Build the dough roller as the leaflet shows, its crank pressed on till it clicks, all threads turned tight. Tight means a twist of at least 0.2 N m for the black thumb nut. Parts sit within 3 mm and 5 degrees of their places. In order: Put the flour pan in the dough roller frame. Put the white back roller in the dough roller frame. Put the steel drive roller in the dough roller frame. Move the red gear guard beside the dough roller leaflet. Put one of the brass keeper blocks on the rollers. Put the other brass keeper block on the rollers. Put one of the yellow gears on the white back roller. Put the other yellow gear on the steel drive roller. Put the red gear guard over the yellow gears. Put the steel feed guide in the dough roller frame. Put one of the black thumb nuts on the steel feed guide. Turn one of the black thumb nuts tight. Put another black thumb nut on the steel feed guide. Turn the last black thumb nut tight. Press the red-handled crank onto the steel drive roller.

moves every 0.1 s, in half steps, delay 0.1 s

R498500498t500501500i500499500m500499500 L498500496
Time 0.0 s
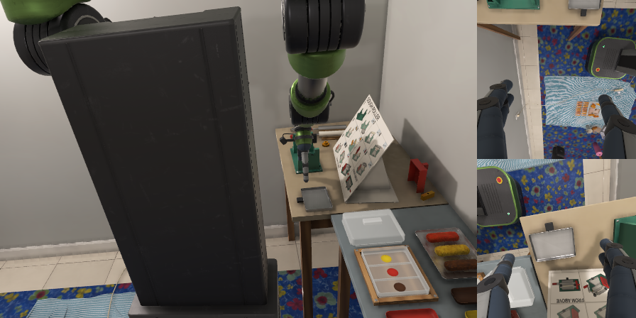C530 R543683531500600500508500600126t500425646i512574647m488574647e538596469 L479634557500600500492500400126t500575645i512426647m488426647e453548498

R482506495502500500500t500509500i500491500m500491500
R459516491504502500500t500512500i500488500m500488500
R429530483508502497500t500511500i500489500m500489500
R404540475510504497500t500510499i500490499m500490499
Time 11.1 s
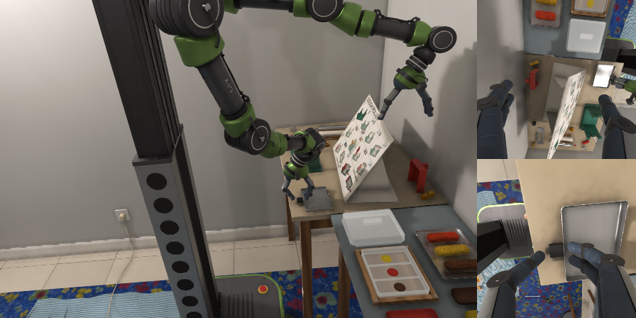C530 R537712527507600499600493499035t500474646i512525647m488525647e495614474 L622631515500600500400500501126t500575645i512426647m488426647e562543536

hold
hold
hold
hold
Rt500505500i500495500m500495500
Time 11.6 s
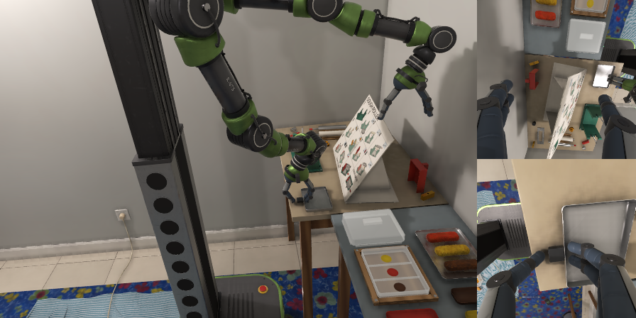C530 R537714527507600499600493499035t500473646i512525647m488525647e497613475 L622631515500600500400500501126t500575645i512426647m488426647e562543536

hold
Rt500505500i500495500m500495500
Rt500505500i500495500m500495500
Rt500505500i500495500m500495500
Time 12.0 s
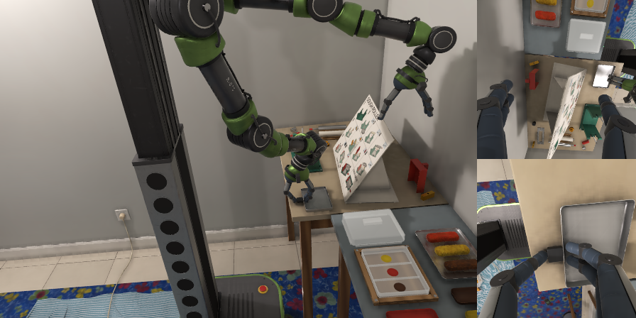C530 R537714527508600499600492499027t500478646i512522647m488522647e497613475 L622631515500600500400500501126t500575645i512426647m488426647e562543536

Rt500500499i500495500m500495500
Rt500502500i500499500m500499500
Rt500517494i500489496m500488496
Rt500531485i500478491m500478491
Rt500539476i500470485m500469485
hold
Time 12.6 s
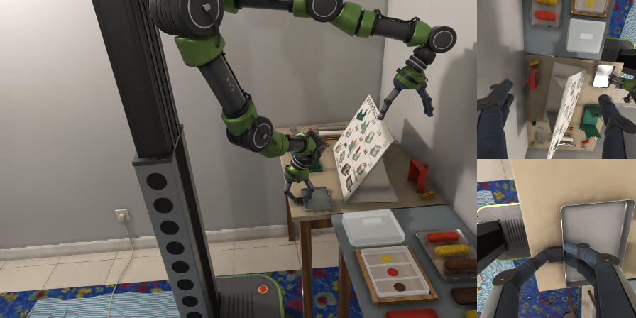C530 R537714527508600499600492499021t500481645i512519646m488519646e496614475 L622631515500600500400500501126t500575645i512426647m488426647e562543536

Rt500536477i500470485
Rt500536478i500470486
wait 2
R496484496 L508504501500498494500t500492500i500508500m500508500
R494464496 L524508504497498486500t500488500i500512500m500512500
R480442497 L533510508495496482500t500489500i500511500m500511500e487566517
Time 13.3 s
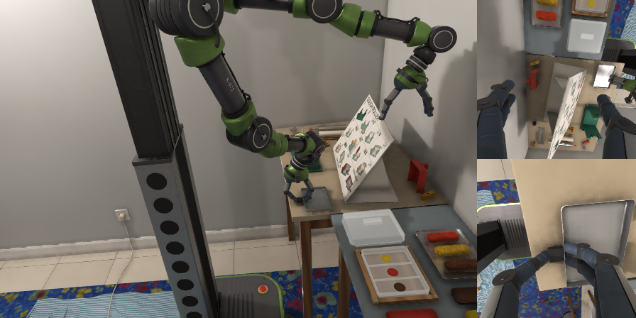C530 R537714527508600499600492500020t500482644i512519646m488519646e496614475 L623631515501600500400501501122t500571646i512431647m488431647e561544536

R462432499 L535508509494496478500t500489499i500511499m500511499
R422448500 L545508515494494474500t500489500i500511500m500511500
R388470498 L554508522493494466500t500489500i500511500m500511500
R371490497 L556504530491500459500t500488500i500512500m500512500
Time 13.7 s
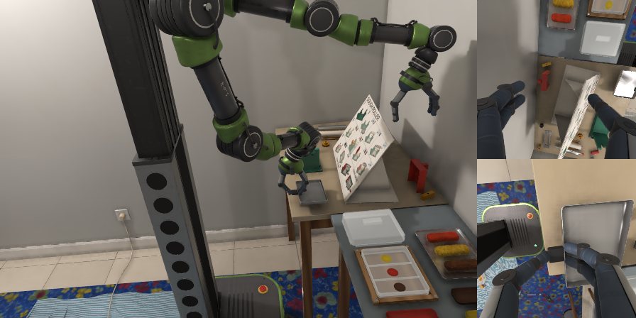C530 R530704527508600499600492499020t500482644i512519646m488519646e489617469 L631633517512599497401512498093t500556646i512446647m488446647e560554538

R373498497 L547504539491508455500t500489500i500512500m500512500
R378500499 L536496549494518450500t500489500i500512500m500512500
R376500499 L521490567498526446500t500488500i500512500m500512500
R376500499 L500484586504532446500t500488500i500512500m500512500
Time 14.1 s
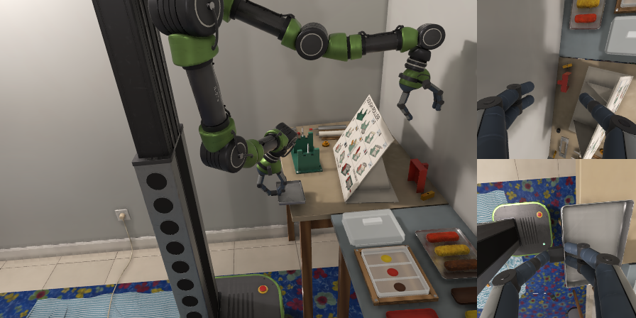C530 R510703527508600499600492500020t500482644i512519646m488519646e478619460 L640634523535593491407536502065t500542646i512460647m488460647e553572544

R392500498 L474484604512538447500t500489500i500511500m500511500
R416502498 L449488618519540454500t500493499i500506499m500506499
R448502498 L423502622524540466500t500499500i500501500m500501500
L403516620524536476500t500493498i500506499m500506499
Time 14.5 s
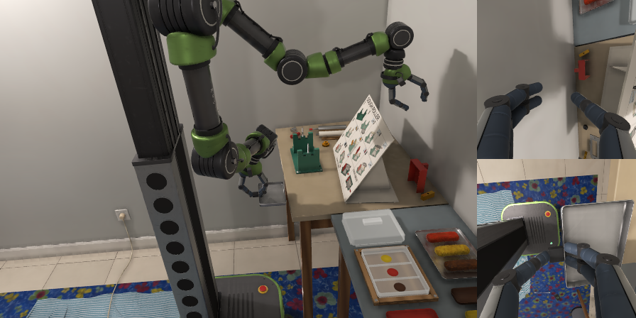C530 R494703527508600499600492500020t500482644i512519646m488519646e472620453 L637631540557581486422559522042t500530645i512471646m488471646e537594552

L384532609525532488500t500481495i500514497m500514497
L371546598526528494500t500499500i500501500m500501500
L362556584524524500500
L359562575520520505500
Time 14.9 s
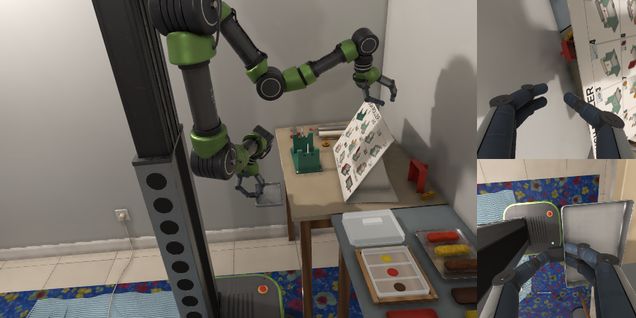C530 R492703527508600499600492499020t500482644i512520646m488519646e472620452 L620636558561578486433560543028t500522644i512477645m488477645e518609559

L359562567519516507500
L362562558517514509500
L369566552517512509500
L377570543515510509500
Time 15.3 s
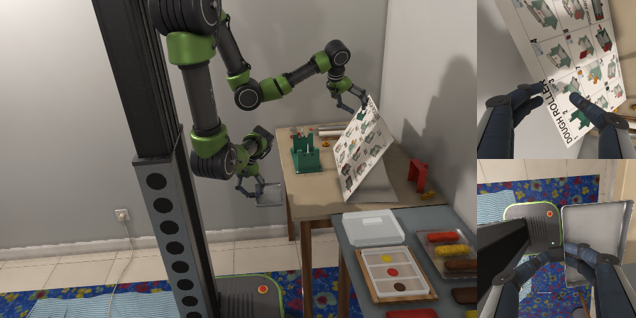C530 R492703527507600499600493499020t500482644i512520646m488519646e472620452 L598646569557581488436553555039t500528645i512473646m488473646e497617562

L383574539513508509500
L390570534511506509500
Rt500535479i500469485m500468485 L408558527509506507500
L429544519506504506500
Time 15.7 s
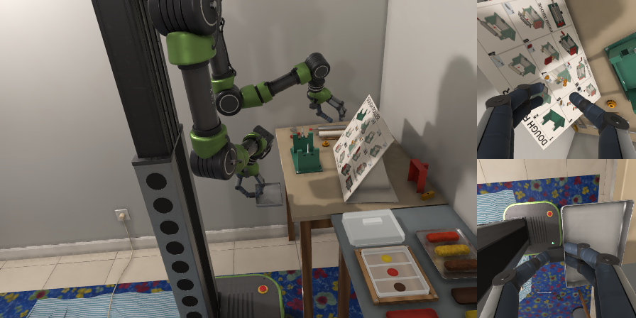C530 R492703527507600499600493499020t500482644i512519646m488519646e472620452 L579657576552585491436546562039t500529645i512472646m488472646e478620561

L459526509
hold
L492506501502500502500
L496502498
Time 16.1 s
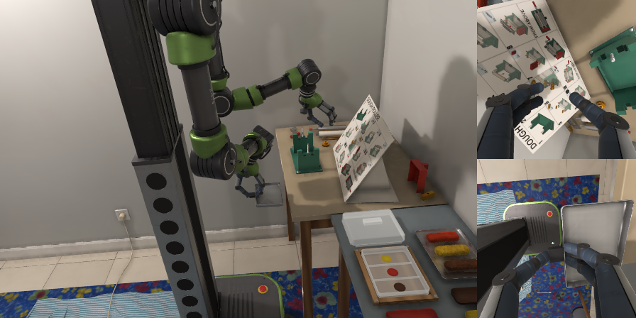C530 R492703527507600499600493499020t500482644i512519646m488519646e472620452 L572662578551586492436544563039t500529645i512472646m488472646e470620561

hold
hold
B500504500
B500514500
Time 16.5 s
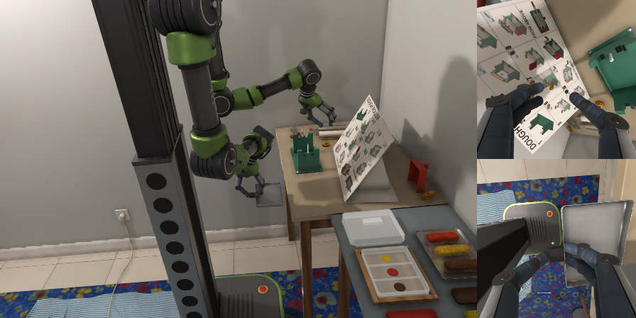C530 R492703527507600499600493499020t500482644i512519646m488519646e472620452 L572662578550586493436543564039t500529645i512472646m488472646e470620561

B501527499
B501540499
B501549499
B502556500
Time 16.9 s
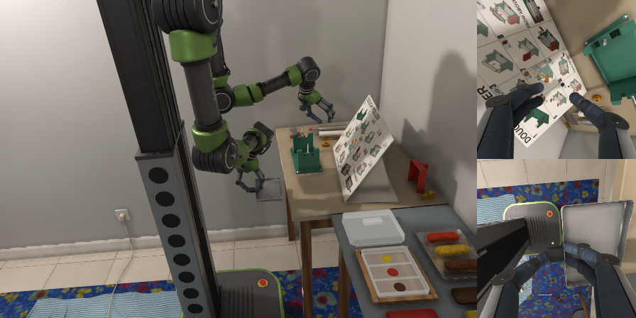C530 R492703538507600500600493499020t500482644i512519646m488519646e472620461 L573662589550586493436543564039t500529645i512472646m488472646e471620570

B504558501
B505558501
B505554500
B504548499
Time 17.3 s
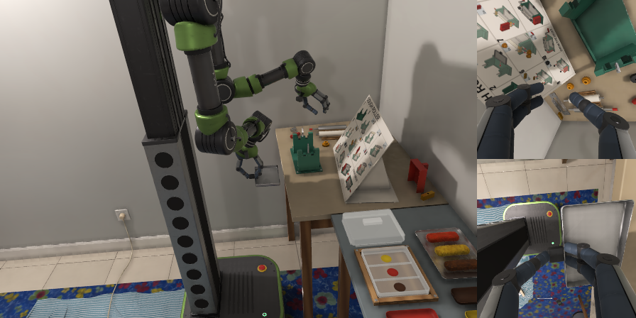C530 R493703563508600499600492499020t500482644i512519646m488519646e473620485 L574662613550586492436543564039t500529645i512472646m488472646e472620594

B503538500
B501526500
B500513500
B502509500
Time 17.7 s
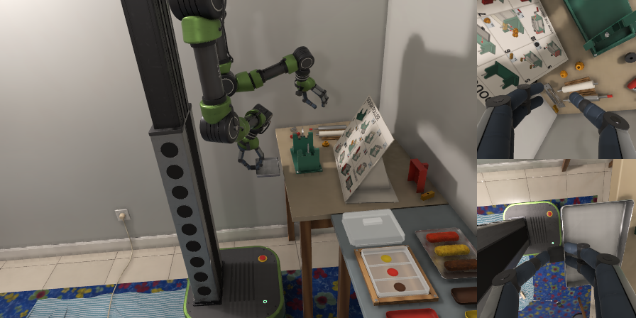C530 R494703578507600499600493499020t500482644i512519646m488519646e474620502 L575662628550586492436543564039t500529645i512472646m488472646e474620610

B506517500
B511532500
B515543499
B516546500
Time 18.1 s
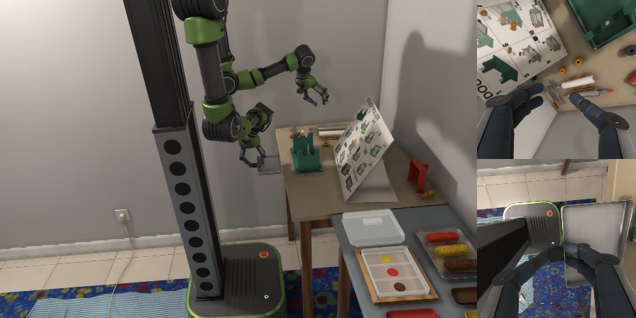C530 R497703583508600500600492499020t500482644i512519646m488519646e476620509 L578661633550586493436542564039t500529645i512472646m488472646e476620617

B513539500
Rt500534480m500468484 B508524500
hold
hold
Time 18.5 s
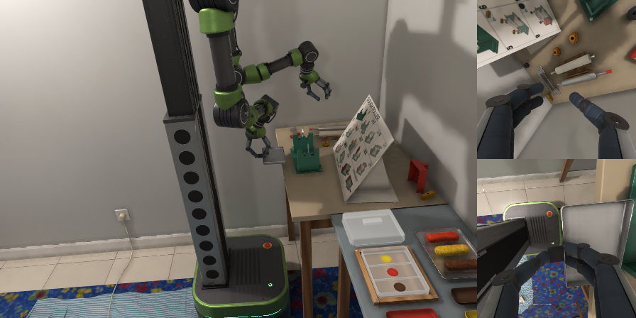C530 R503704601507600498600493499020t500482644i512519646m488519646e482620525 L584663652550586491436543564039t500529645i512472646m488472646e482620633

hold
hold
hold
hold
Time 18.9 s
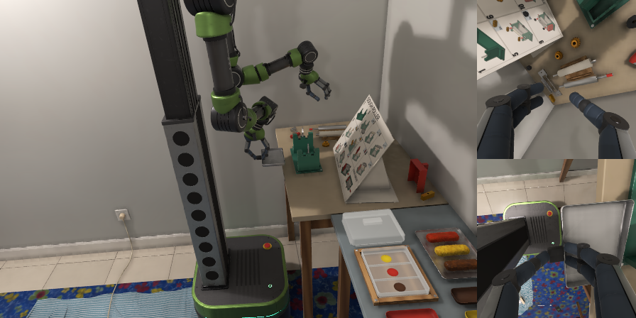C530 R502703597508600500600492499020t500482644i512519646m488519646e482620524 L583661647550586493436543564039t500529645i512472646m488472646e482620632

hold
hold
hold
hold
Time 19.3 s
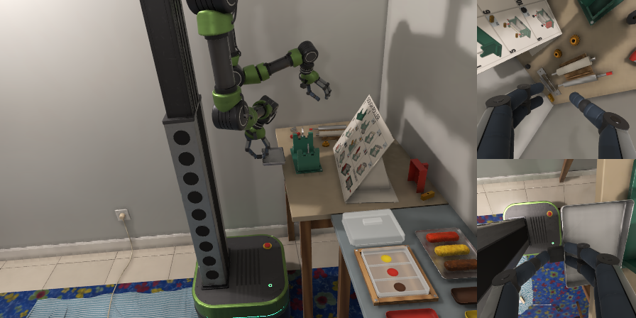C530 R502703599507600499600493499020t500482644i512519646m488519646e482620524 L583662649550586492436543564039t500529645i512472646m488472646e482620633

hold
hold
R517514507500500498500
R531526510500500496500
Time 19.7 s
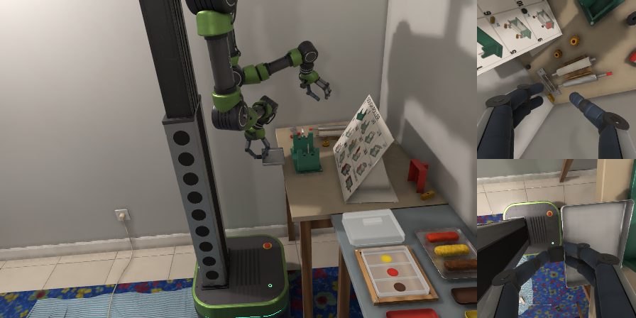C530 R502703599507600499600493499020t500482644i512519646m488519646e482620524 L583662649550586492436543564039t500529645i512472646m488472646e482620633

R541534511502500494500
R539532511
R527522508
R514512505
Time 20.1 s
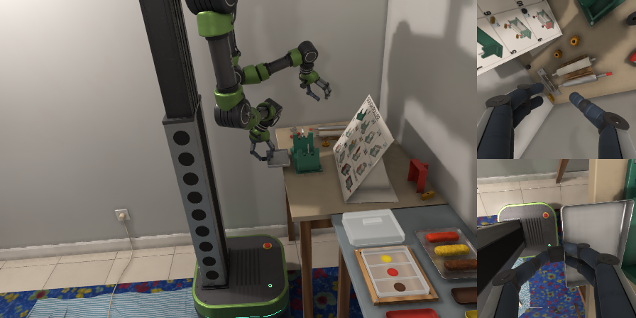C530 R508708601510600500600490499020t500482644i512519646m488519646e484620528 L583662649550586492436543564039t500529645i512472646m488472646e482620633

R504506502500500498500
hold
hold
hold
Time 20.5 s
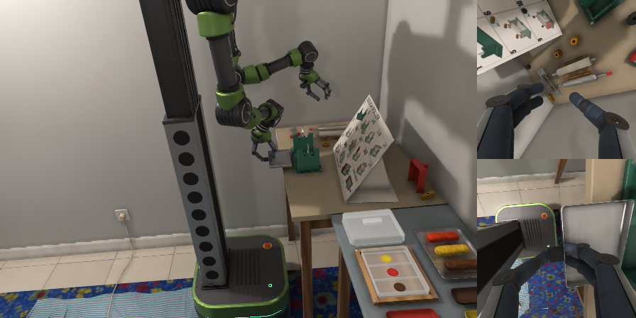C530 R510709601510599500599490499020t500482644i512519646m488519646e485620530 L583662649550586492436543564039t500529645i512472646m488472646e482620633

hold
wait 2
R512510497
R526520496498498500500
R538520497
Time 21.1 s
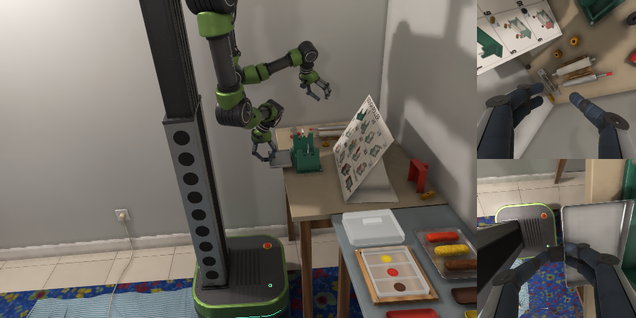C530 R510710601510599500599490499020t500482644i512519646m488519646e485620530 L583662649550586492436543564039t500529645i512472646m488472646e482620633

R542516499t500534481i500468484m500468483
R542508499
R538504497
R526502498
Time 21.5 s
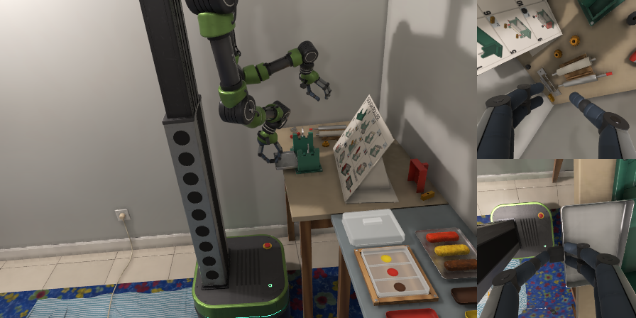C530 R517712601510599499599490500020t500482644i512519646m488519646e488619534 L583662649550586492436543564039t500529645i512472646m488472646e482620633

hold
hold
hold
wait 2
R518502499
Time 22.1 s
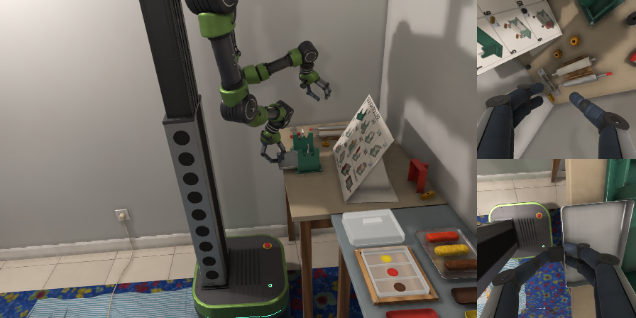C530 R520712601510599499599490500020t500482644i512519646m488519646e489619535 L583662649550586492436543564039t500529645i512472646m488472646e482620633

R536502499
R554502500
R562502499
R564502499
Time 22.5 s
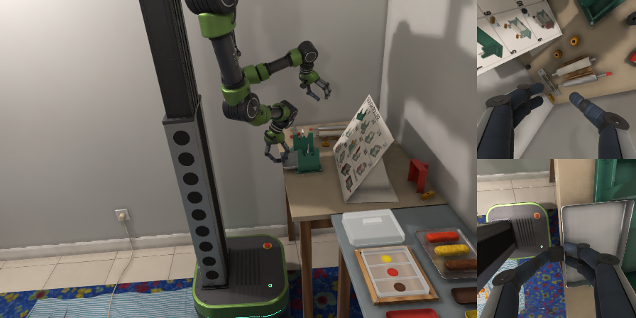C530 R525712601510599499599490500020t500482644i512519646m488519646e491619537 L583662649550586492436543564039t500529645i512472646m488472646e482620633

R560502500
R550502498
R540502499
R530502498
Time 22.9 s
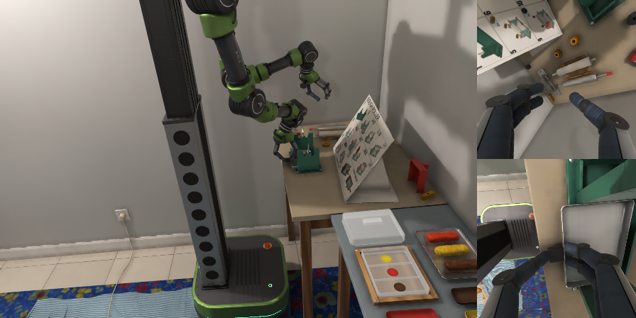C530 R535712600510599499600490500020t500482644i512519646m488519646e497617541 L583662649550586492436543564039t500529645i512472646m488472646e482620633

R526502500
R516502499
hold
R504502500
